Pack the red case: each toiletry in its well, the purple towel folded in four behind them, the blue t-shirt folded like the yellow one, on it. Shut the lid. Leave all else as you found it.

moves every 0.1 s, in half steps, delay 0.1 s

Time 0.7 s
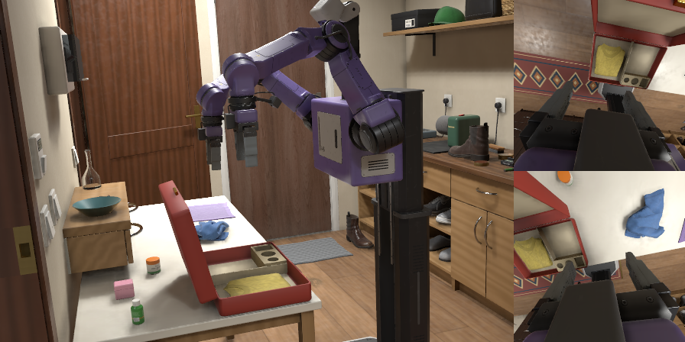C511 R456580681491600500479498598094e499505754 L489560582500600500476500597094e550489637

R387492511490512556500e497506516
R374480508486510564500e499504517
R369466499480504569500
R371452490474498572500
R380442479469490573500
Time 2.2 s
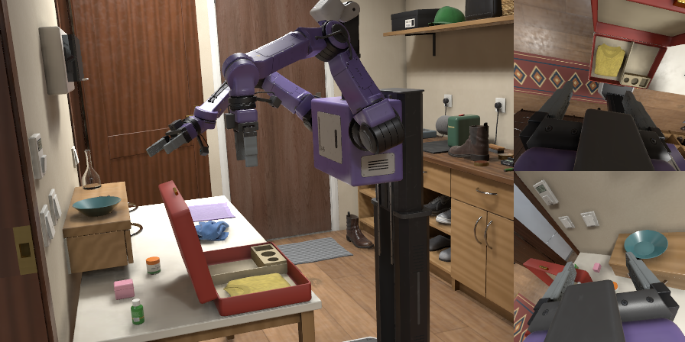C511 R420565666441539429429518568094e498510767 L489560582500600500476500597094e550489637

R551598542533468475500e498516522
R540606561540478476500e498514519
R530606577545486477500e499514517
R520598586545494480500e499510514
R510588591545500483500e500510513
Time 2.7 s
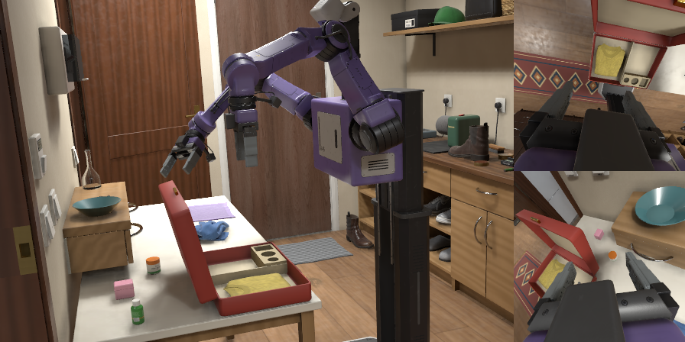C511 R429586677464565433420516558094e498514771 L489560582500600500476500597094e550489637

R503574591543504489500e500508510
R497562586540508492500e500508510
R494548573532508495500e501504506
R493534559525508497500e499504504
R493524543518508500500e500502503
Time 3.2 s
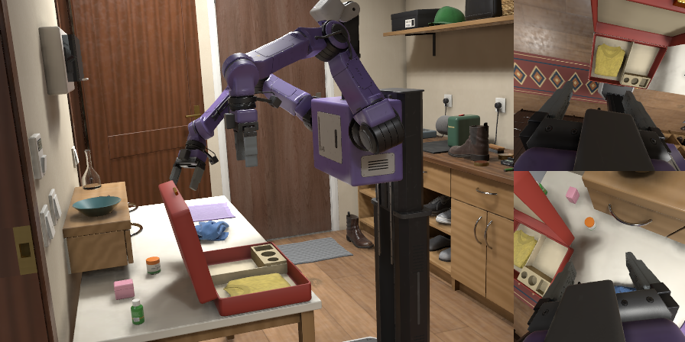C511 R430600695468584455423504564094e498515774 L489560582500600500476500597094e550489637

R497512526513506500500
R498506512
hold
hold
R498506490497498500500
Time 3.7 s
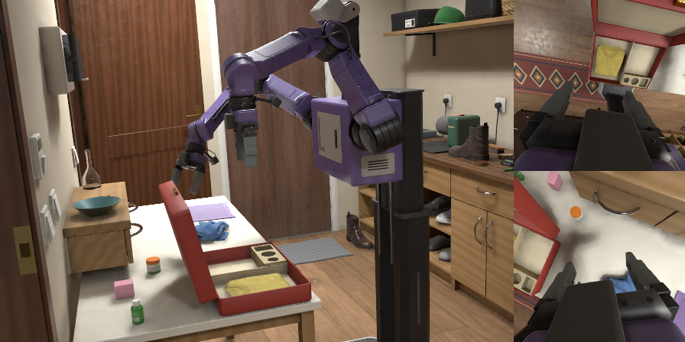C511 R429602699467587463425500566094e498515774 L489560582500600500476500597094e550489637

R494514479497498500493
R487528459495496503500
R480540442493494505494
R477554424492492506500
R473560413491490508493
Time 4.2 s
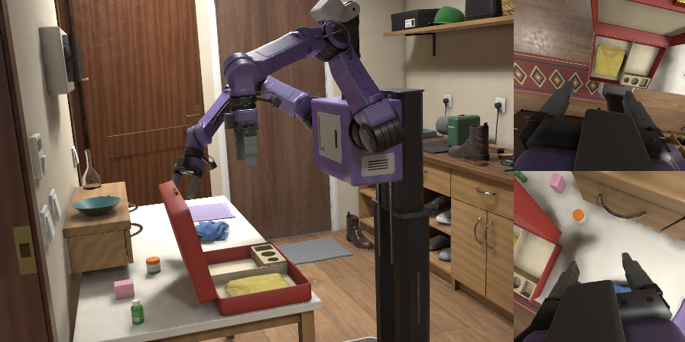C511 R426608692466585459423500564081e492519767 L489560582500600500476500597094e550489637

R471566406491490508500
R469568402491490508495
R469566405489492507500
R468564409489492507495
R467564411492492506500
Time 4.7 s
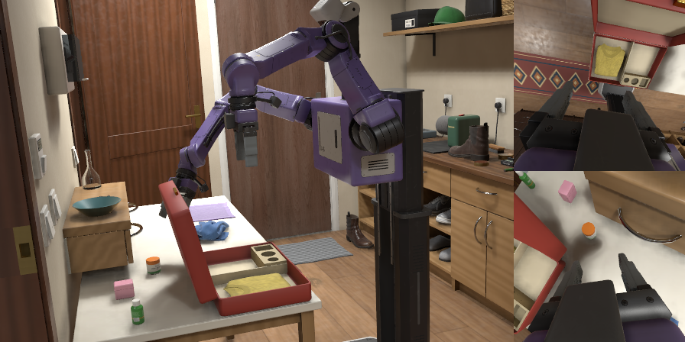C511 R420622672466580452419500558064e483533751 L489560582500600500476500597094e550489637

R464564411492494506500
R467558421493494505500
R472546436
R483528460
R492512481499500502497
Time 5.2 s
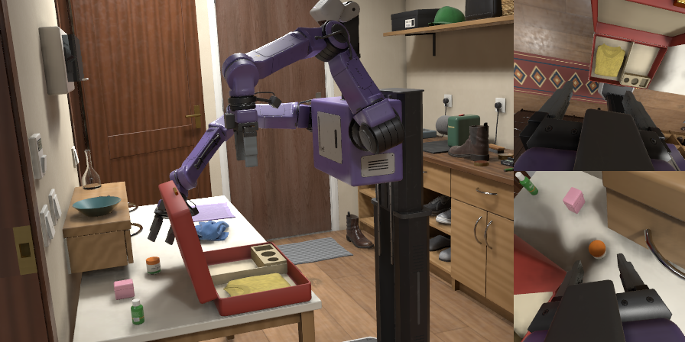C511 R413634656466577447416500555064e480550739 L489560582500600500476500597094e550489637

R498502496499500502497
hold
hold
hold
hold
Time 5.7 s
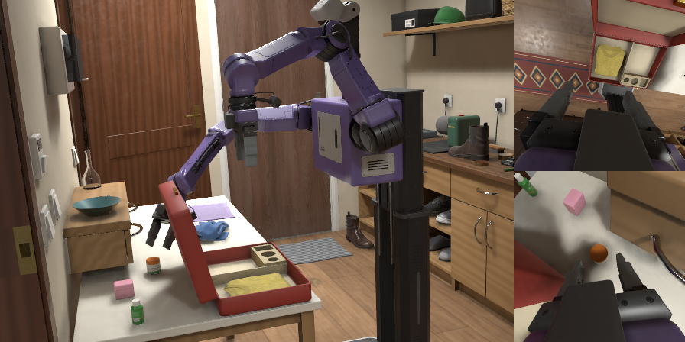C511 R412635654465577446416500555061e480551739 L489560582500600500476500597094e550489637

hold
R497506495
R493514489500500500497
R490524481
R485532475500500500497
R483538470
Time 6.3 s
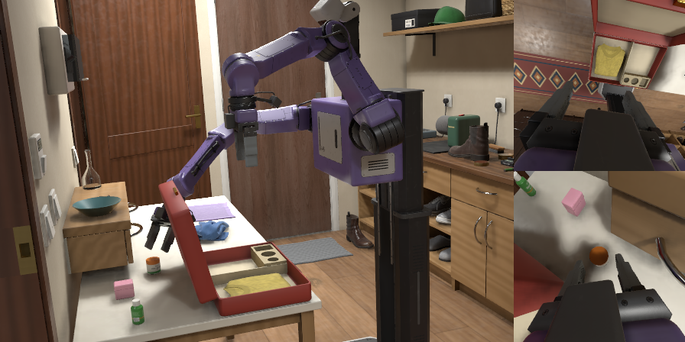C511 R411638652465577446416500554057e480556735 L489560582500600500476500597094e550489637

R483540470
R486532476
R488524483
R493514489
hold
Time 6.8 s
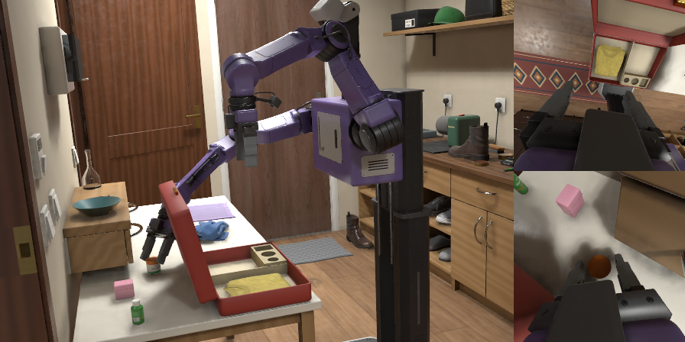C511 R408645647466577446416500554057e483566728 L489560582500600500476500597094e550489637

hold
hold
R500500500500500500496
hold
R500500500500500500496
hold
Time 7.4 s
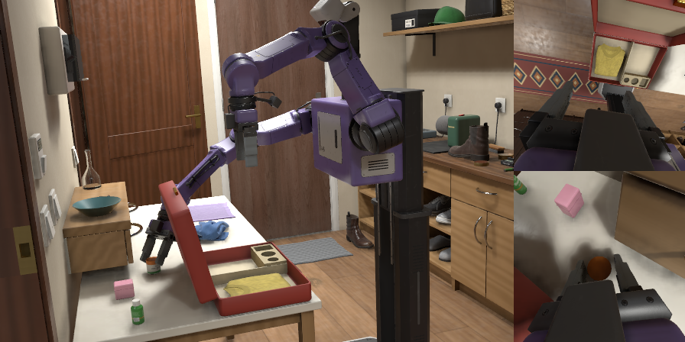C511 R408645647465577446416500554049e483567727 L489560582500600500476500597094e550489637

R500498500500500500496
hold
R500498500500500500496
hold
R502500501500500500496
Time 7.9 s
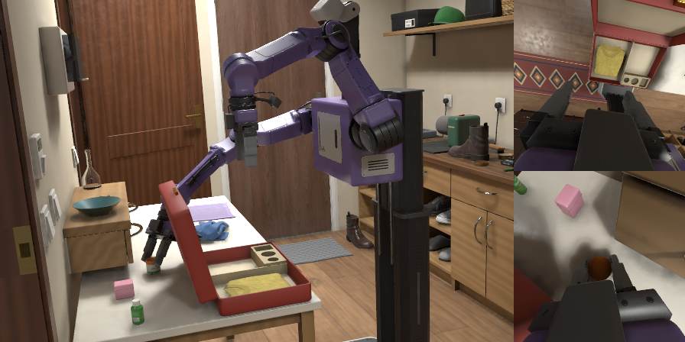C511 R408645647465577446416500554042e483567727 L489560582500600500476500597094e550489637

hold
R500500500500500500496
hold
hold
hold
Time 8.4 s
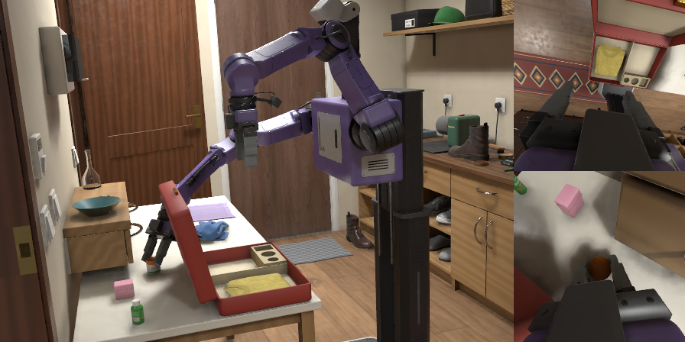C511 R408645647465577446416500554040e483567727 L489560582500600500476500597094e550489637

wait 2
Re500486490
Re501476483
Re503470477
Re504476480
Re505478478
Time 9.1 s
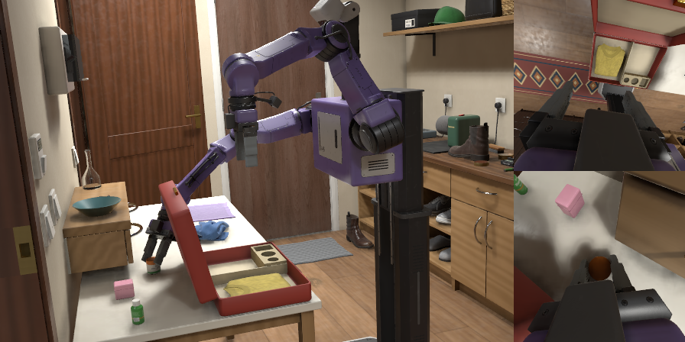C511 R408645647466577446416500554040e483563724 L489560582500600500476500597094e550489637

Re506480479
Re508480478
Re506484477
Re509484476
R502496504
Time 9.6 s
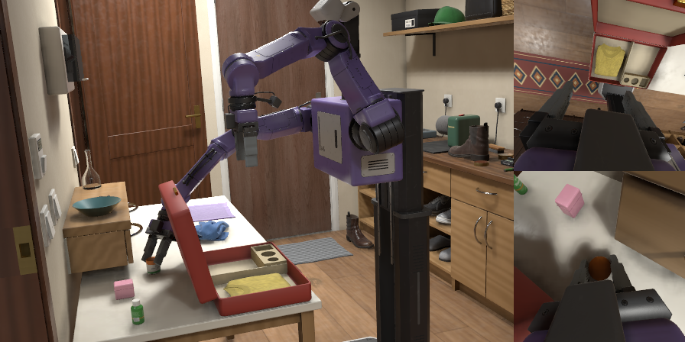C511 R408645647466577446416500554040e484559719 L489560582500600500476500597094e550489637

R504486517
R509472530
R516458544
R528448554
R543444558500500500500
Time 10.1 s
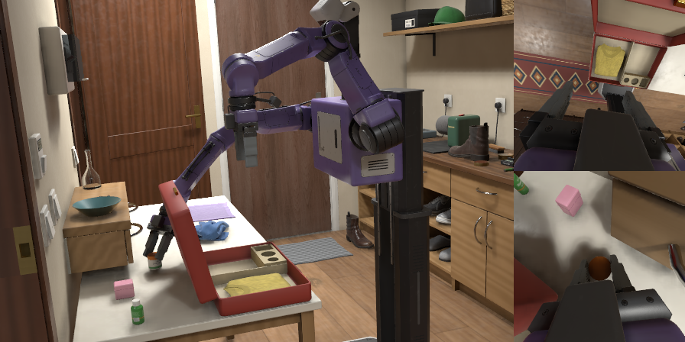C511 R409640652465577446416500555040e482547725 L489560582500600500476500597094e550489637

R560444559
R575448557
R589452549
R598460539
R602468524498496499500
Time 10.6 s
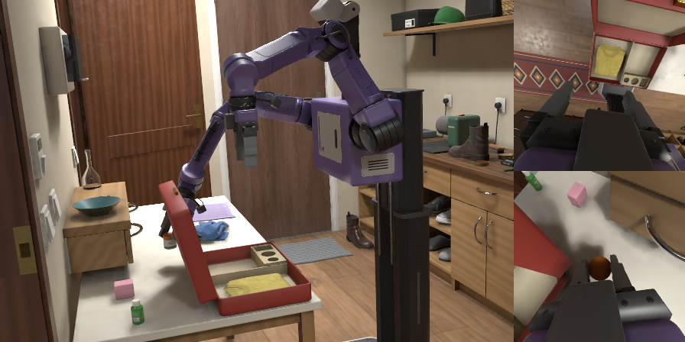C511 R424629664464577446416500555040e485527739 L489560582500600500476500597094e550489637

R608474511500494500500
R611478500500492500500
R612482493501490498500
R614486487500488497500e518468510
R610490482498488499500e515476504
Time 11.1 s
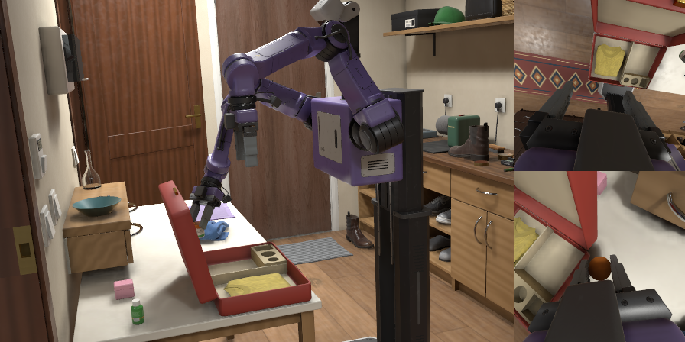C511 R447624666467577445414500551040e490516743 L489560582500600500476500597094e550489637

R607494477500488500500e512480495
R609498465500488500500
R613502453501488498500
R617502443500488500500
R613504438500488500500
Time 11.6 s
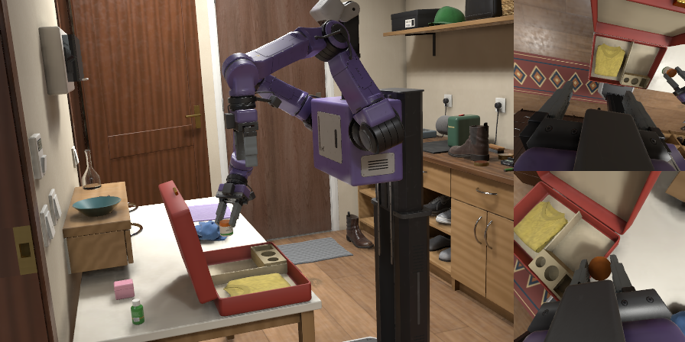C511 R470623658472577442410500543040e493512736 L489560582500600500476500597094e550489637

R607504435500488500500
R598506438498490499500
R580506447498492499500
R564512460
R547524471
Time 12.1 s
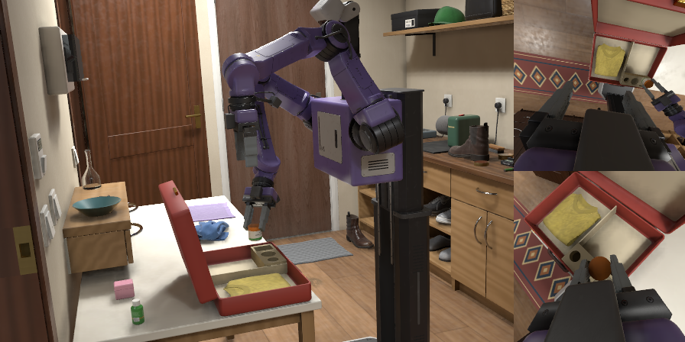C511 R491624645477577440407500537040e497511722 L489560582500600500476500597094e550489637

R532534480
R521540487
R512536492
R507524498
hold
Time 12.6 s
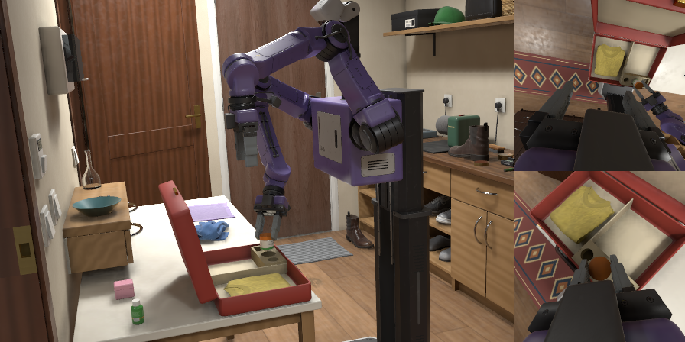C511 R497631641477577440407500536040e495518715 L489560582500600500476500597094e550489637

hold
hold
R500502500
R501506498
R501510498
